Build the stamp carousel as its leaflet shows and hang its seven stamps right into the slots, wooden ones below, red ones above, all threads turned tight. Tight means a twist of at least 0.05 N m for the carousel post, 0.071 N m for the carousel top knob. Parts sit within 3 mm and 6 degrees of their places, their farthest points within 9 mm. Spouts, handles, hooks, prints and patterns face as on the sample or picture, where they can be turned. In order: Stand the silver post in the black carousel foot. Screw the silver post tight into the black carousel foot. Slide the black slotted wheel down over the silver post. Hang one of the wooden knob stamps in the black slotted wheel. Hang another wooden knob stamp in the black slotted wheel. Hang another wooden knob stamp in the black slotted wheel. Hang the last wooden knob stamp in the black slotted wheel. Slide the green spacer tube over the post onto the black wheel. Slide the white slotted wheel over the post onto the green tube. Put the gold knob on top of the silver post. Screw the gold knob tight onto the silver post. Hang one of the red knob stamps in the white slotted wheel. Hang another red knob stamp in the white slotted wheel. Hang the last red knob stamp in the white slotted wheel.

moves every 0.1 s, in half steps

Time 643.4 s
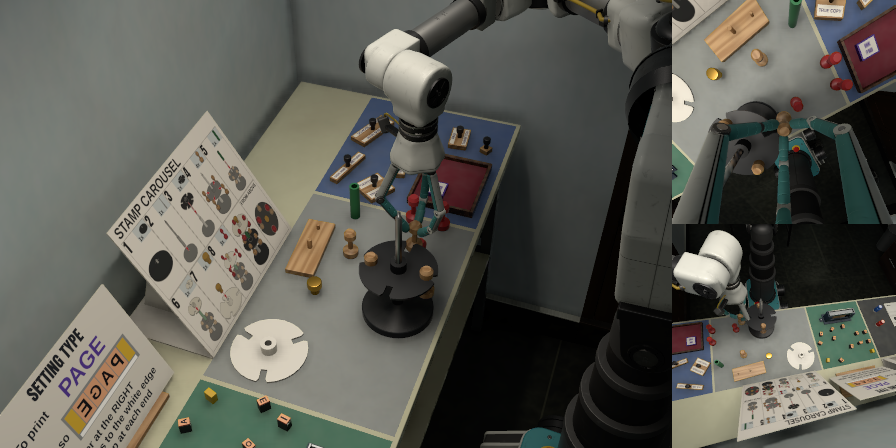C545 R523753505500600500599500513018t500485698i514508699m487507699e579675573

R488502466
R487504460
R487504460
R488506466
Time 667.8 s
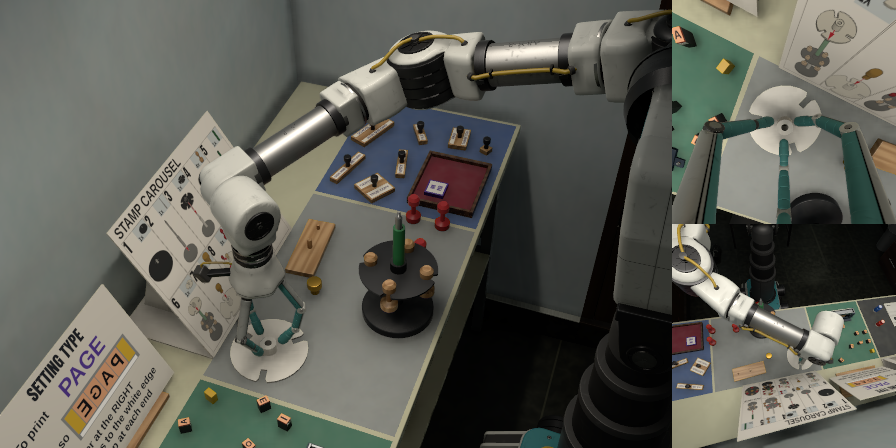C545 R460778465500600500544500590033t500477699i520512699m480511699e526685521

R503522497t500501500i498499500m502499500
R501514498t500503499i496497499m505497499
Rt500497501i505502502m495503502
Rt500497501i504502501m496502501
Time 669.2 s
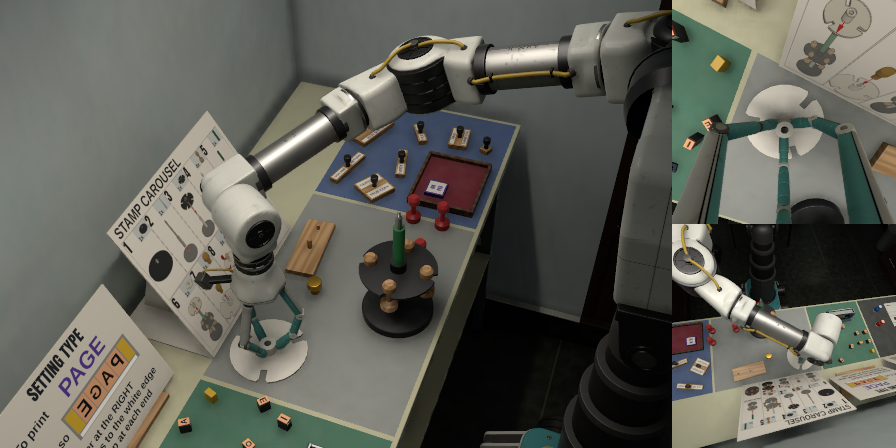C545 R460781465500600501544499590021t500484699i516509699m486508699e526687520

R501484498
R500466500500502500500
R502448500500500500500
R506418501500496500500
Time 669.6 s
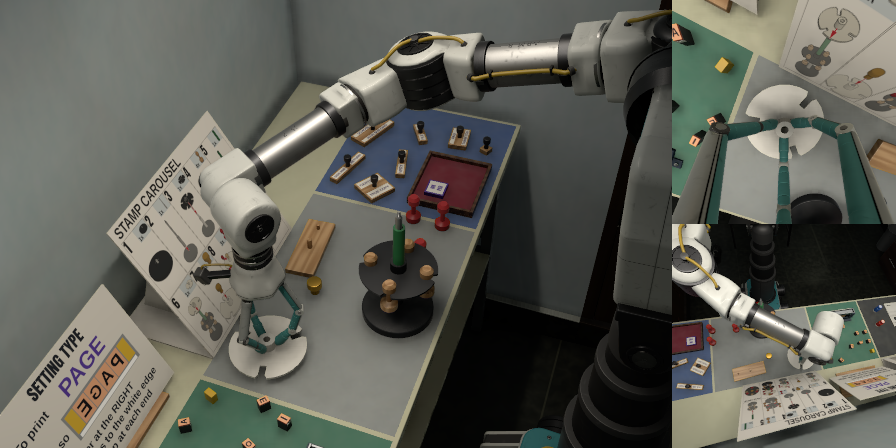C545 R460777465500600501544499590021t500484698i516509699m486508699e526685521

R515392501500486500500
R532372505500470500500
R550364511500452500500
R568362517500440498500
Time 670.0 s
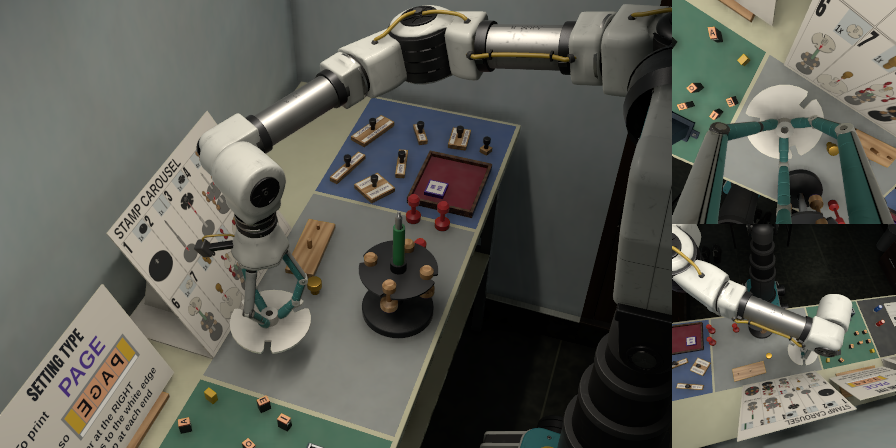C545 R463759466500600500532500595021t500484698i516509699m486508699e527676528

R579364521500432498500
R585368523500428498500
R590372526501426498500
R597378529501426498500
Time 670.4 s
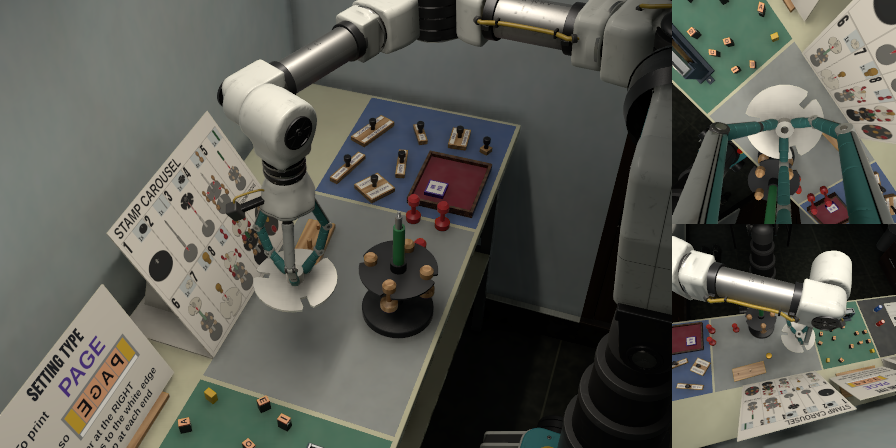C545 R476739470499600500495500600021t500484698i516509699m486508699e532665539

R602382532501428498500
R607388535500430498500
R612396540500432498500e565448567
R617410545501434498500
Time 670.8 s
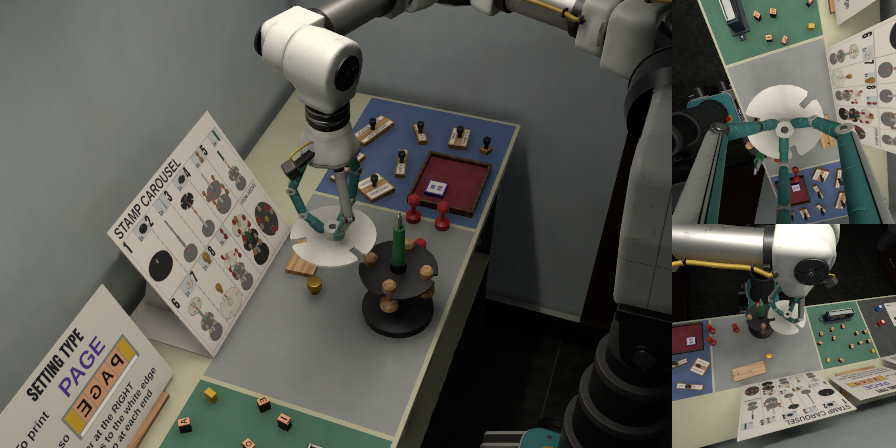C545 R492721476499600500458500591021t500484698i516509699m486508699e541656550

R622428546501436498500
R612460542501440498500
R596494535501448498500
R569520525500460498500
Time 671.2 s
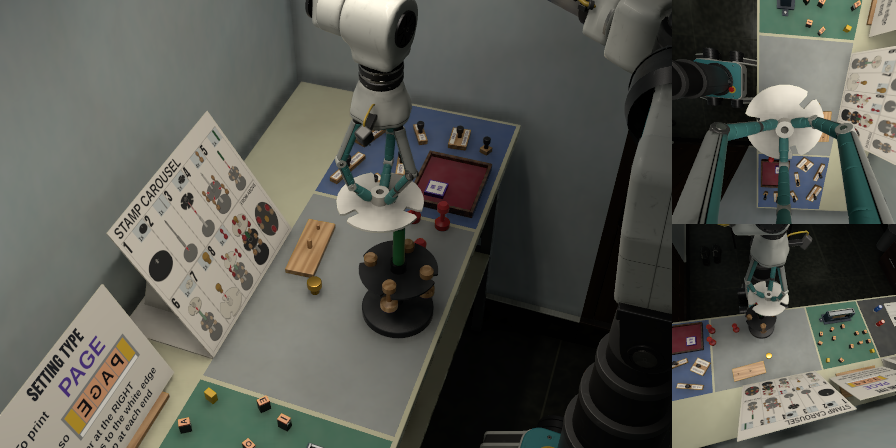C545 R509713484499600500430499572021t500484698i516509699m486508699e552653560

R542532513500474498500
R522530505
R508524500
R503514497i483491494m515493495
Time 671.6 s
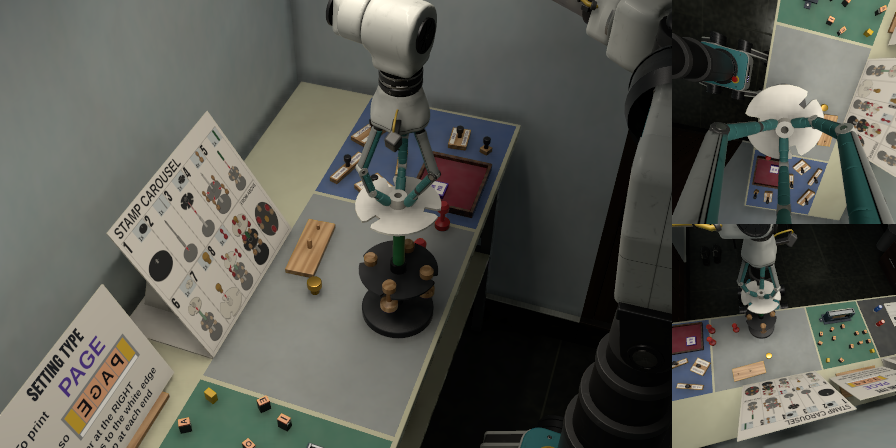C545 R515718486500600500423500563021t500484698i516509699m486508699e556656563

hold
hold
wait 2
R501498498
R501502498
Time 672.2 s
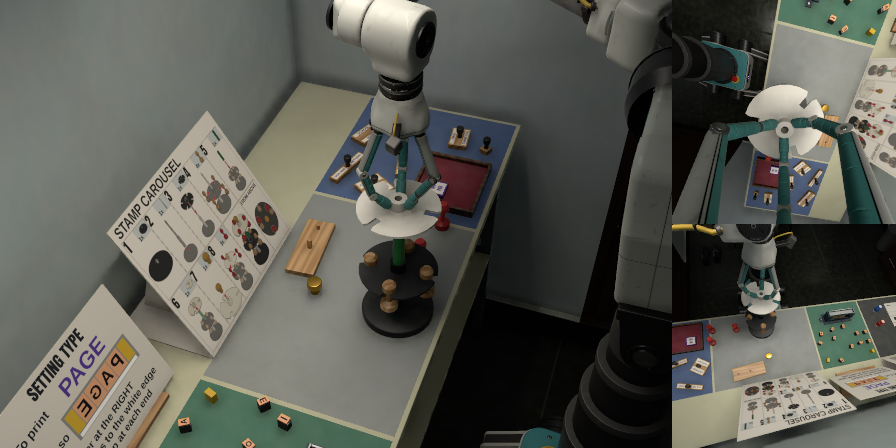C545 R515719486500600500423500563021t500484698i515509699m486508699e556657563

R502506500502502501500
R504512499503502503500
R504516499503504503500
R503522497
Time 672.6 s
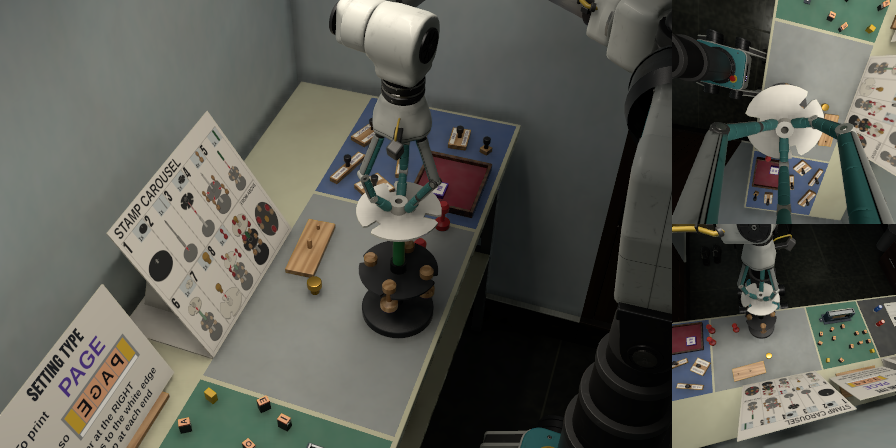C545 R515721486499600501423498564021t500484698i515509699m486508699e556657563

R503524497500502502500
R501522498
R501518498
R501512498
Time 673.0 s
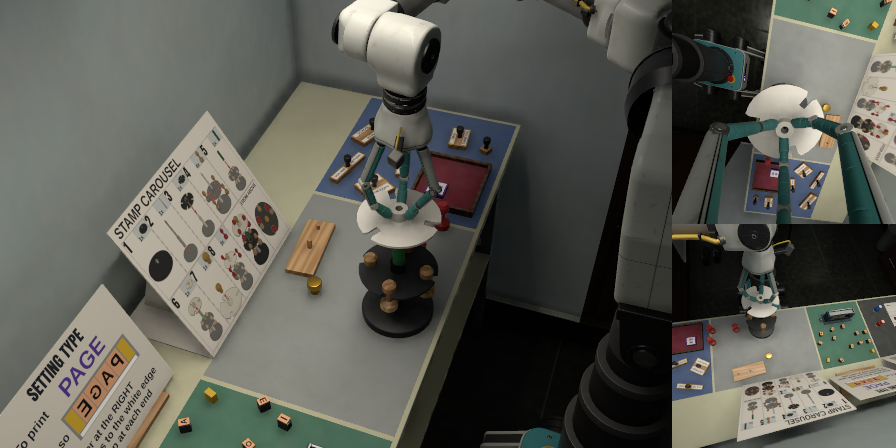C545 R515725486498600501424498565021t500484698i515509699m486508699e557659563

hold
Rt500510497m516493494
hold
hold
R500502498
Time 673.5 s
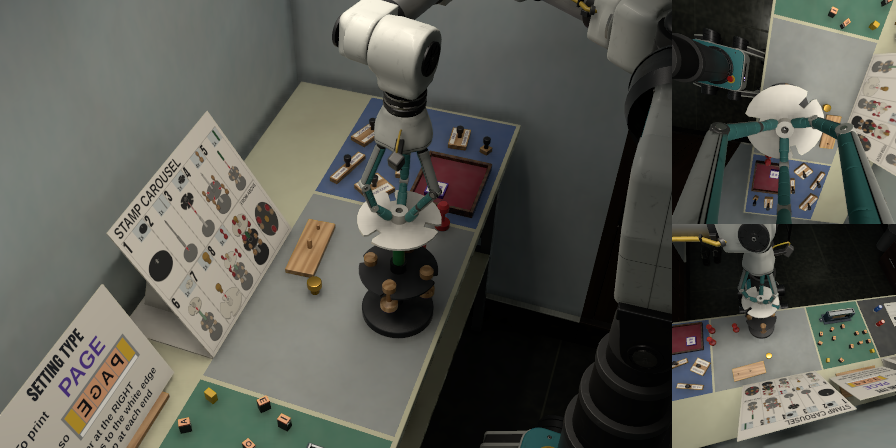C545 R515726486498600501424498565021t500484698i516509699m486508699e557660563

R500508498
R501516498
R501520498
R501516498
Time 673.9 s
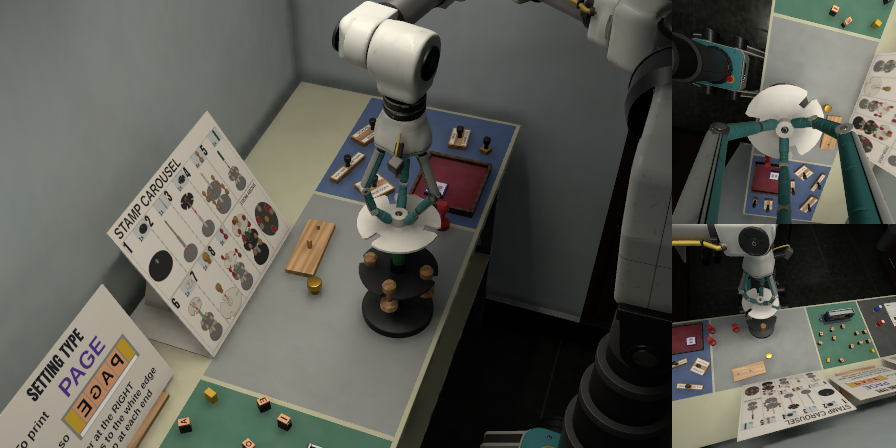C545 R515728486498600501424498565021t500484698i516509699m486508699e557661563

R501512498
hold
hold
hold
Rt500507498i486493495m512495496
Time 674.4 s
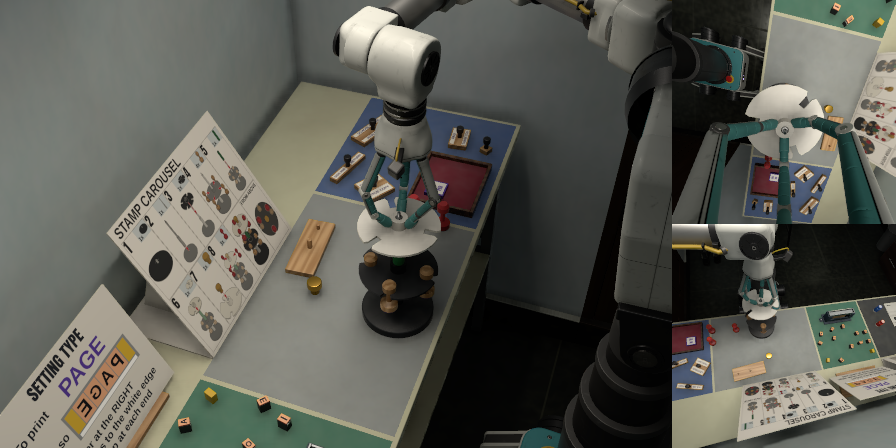C545 R515730486498600501424498565021t500484698i516509699m486508699e557662563

R501500498500502500500t500502499i495498499m504498499
Rt500499500i501500500m499500500
Rt500499500i501501500m499501500
Rt500498500i501501500m499501500
R500498498t500498500i501501500m498501500
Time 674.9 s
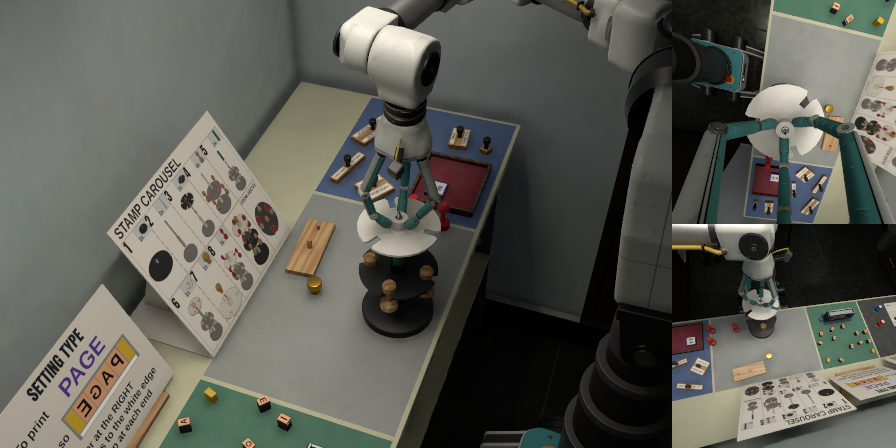C545 R515730486498600501424498565026t500481698i518510699m484509699e557662563

R499490496t500494500i505503500m495503500
R499480496500498500500t500491500i507504500m492504500
R499462496t500493501
R495448497t500496501m496502500
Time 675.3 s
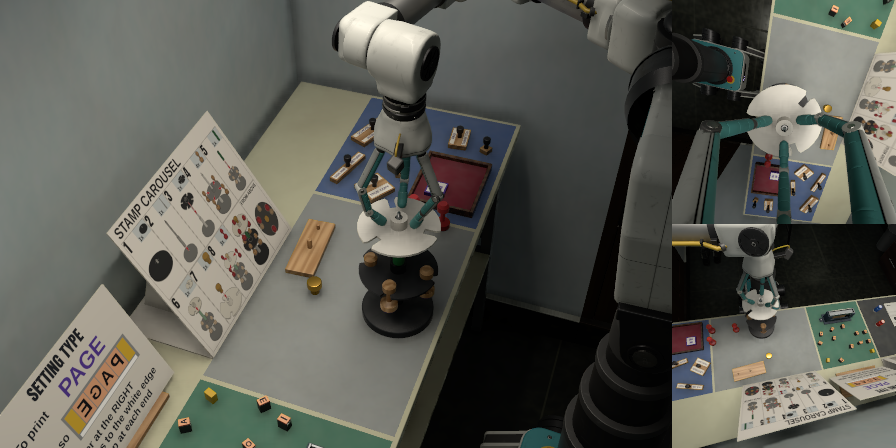C545 R515727486498600501424498565043t500472699i525514699m476513699e557661563

R478440501m498501501e495464497
R452442507500502500500
R417464513
R389492518500504500500
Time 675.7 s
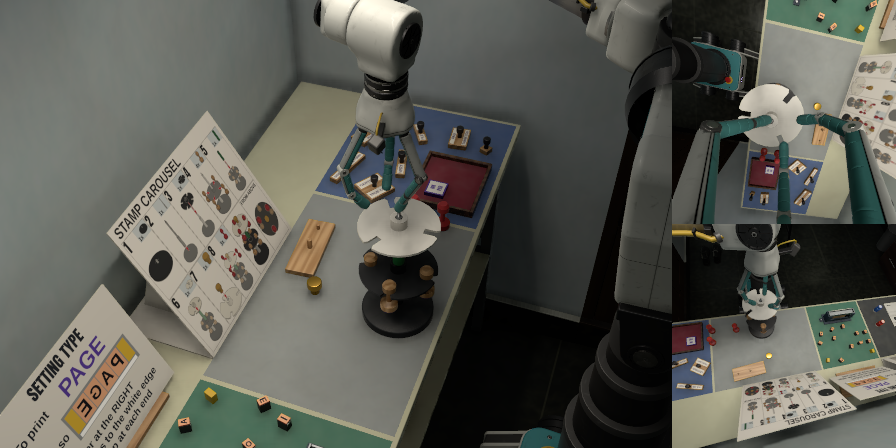C545 R507719487498600501424498565045t500472699i525514699m475514700e555656562

R375530521
R375560521500504500500
R388590522500502500500
R405610522
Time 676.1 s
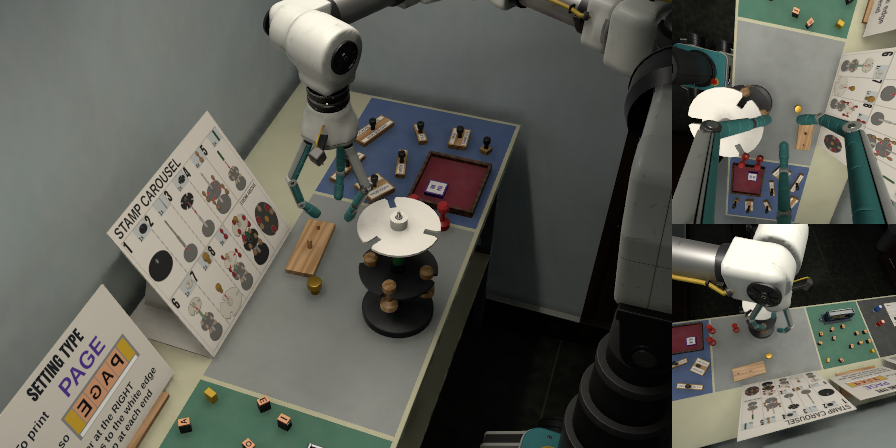C545 R488729491500600500425500567045t500472699i525514699m475514700e548660556

R424628526500500500500
R445638527
R465646527
R483648524
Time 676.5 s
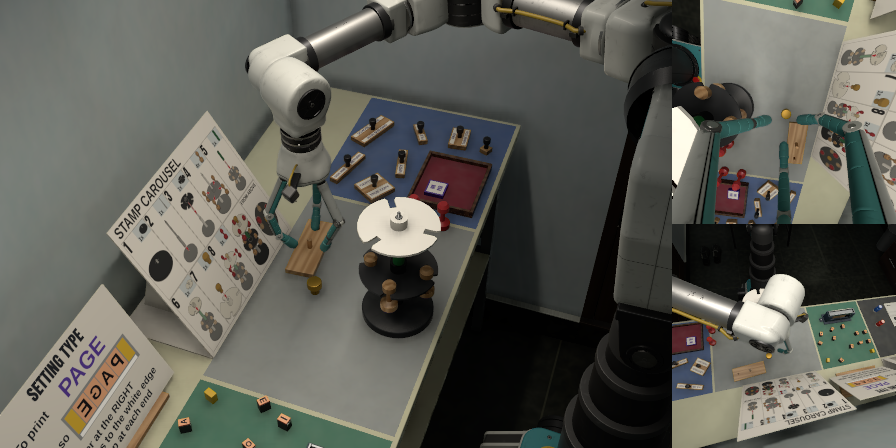C545 R478750495500600500425500567045t500472699i525514699m475514700e545670553

R495638522
R502624516
R504596509
R505568503
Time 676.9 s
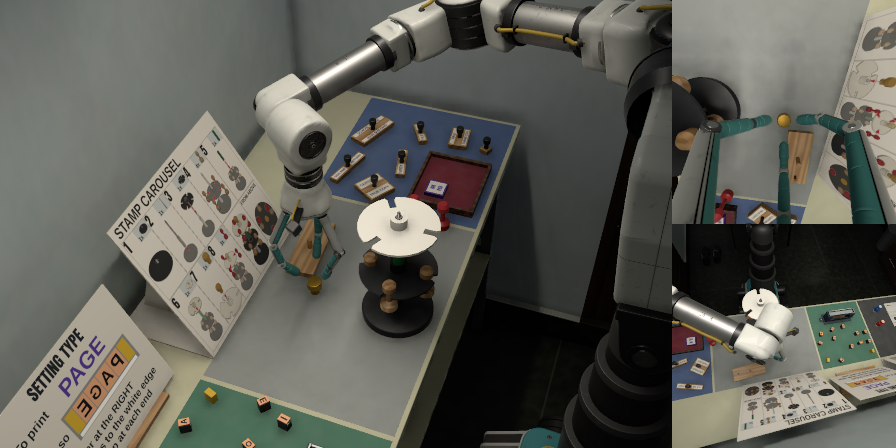C545 R478770498500600500425500566045t500472699i525514699m475514700e547680552

R502538500
hold
hold
hold
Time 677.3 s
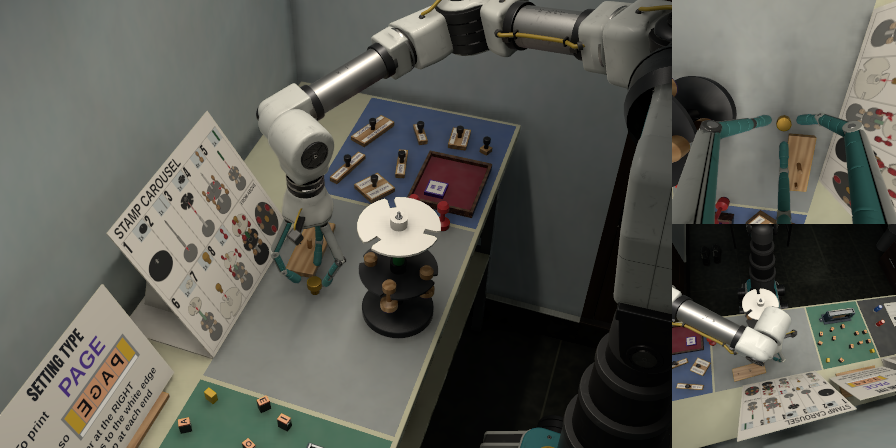C545 R478773498500600500425500566045t500472699i525514699m475514700e547682552

hold
R500502498t500503500i498499500m503498500
R500510498t500505500i496498500m505497500
R500522498501500498500m504498500
R501530498t500503500i497498500m504498499
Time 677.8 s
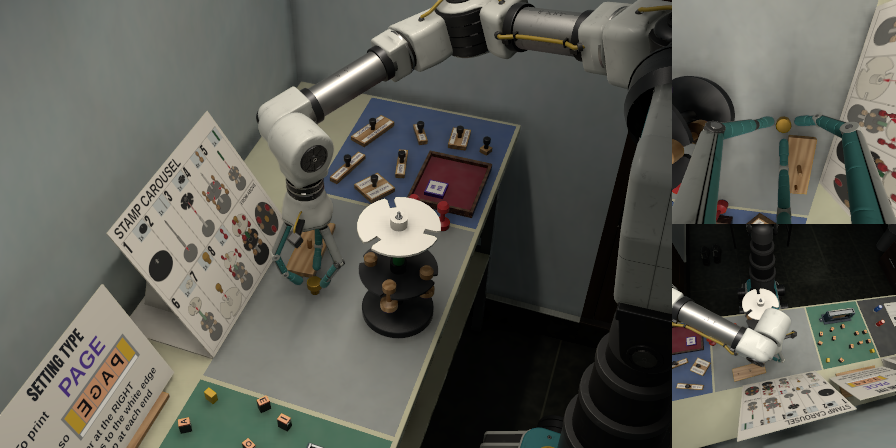C545 R478775498500600500425500567035t500476699i521512699m479512700e547683551

R501530498t500501500m501500500
R501526498t500499500
Rt500499500m499501500
hold
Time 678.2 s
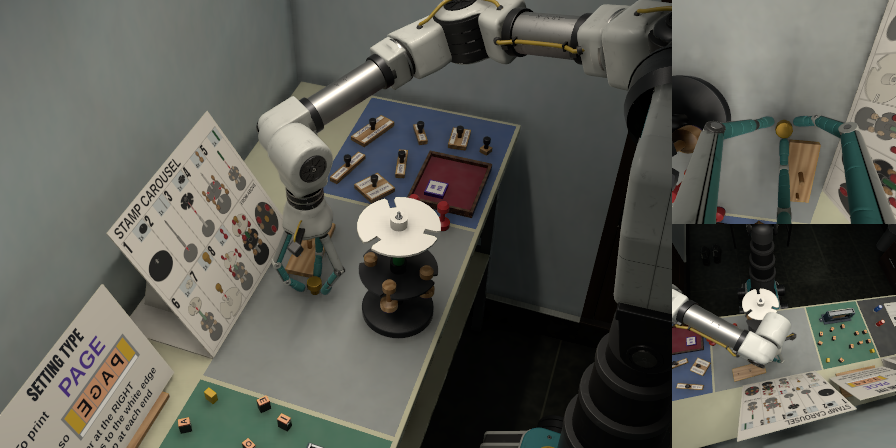C545 R478779498501600501425500566034t500476699i520511699m480512699e546685550

hold
hold
Rt500503500i498499500m502498500
Rt500508500i494496500m507496500
R501498498t500501500i499500500m501499500
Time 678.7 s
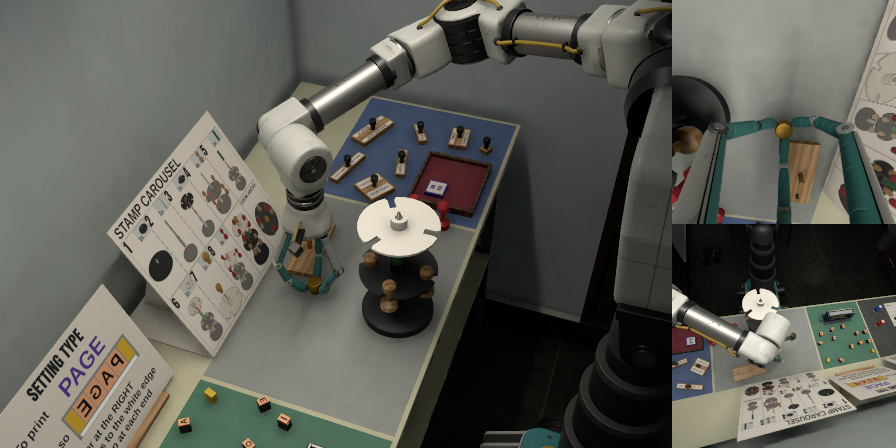C545 R478780498501600501425500566025t500481700i517509699m483510700e546685550

Rt500505498i493496498m507496498
Rt500507498i490495497m510494497
Ri492495498m508495498
R500492498t500507498i492495497m509495497
R500482498i491495497
